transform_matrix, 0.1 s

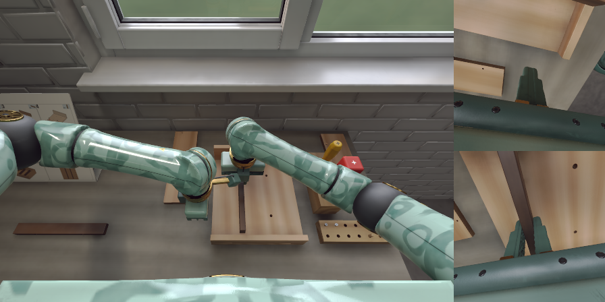R 409 -42 95, 0 -1 -100, -1 -100 1, 14. L 318 67 106, 0 1 -100, -100 0 0, 0. Base. Head 0 55. Camera 119 0 663, 57 0 -82, 0 -100 0
right matrix: 1.000 -0.009 0.004 0.409 -0.009 -1.000 -0.007 -0.042 0.004 0.007 -1.000 0.095; gripper: 0.014
left matrix: -0.004 -1.000 0.002 0.318 -1.000 0.004 0.005 0.067 -0.005 -0.002 -1.000 0.106; gripper: 0.000
base: 0.000 0.000 0.000
head: 0.000 0.960

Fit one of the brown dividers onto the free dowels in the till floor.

right matrix: 1.000 -0.009 0.006 0.411 -0.009 -1.000 -0.006 -0.042 0.006 0.006 -1.000 0.088; gripper: 0.000
left matrix: -0.005 -1.000 0.002 0.318 -1.000 0.005 0.005 0.067 -0.005 -0.002 -1.000 0.106
head: -0.002 0.960
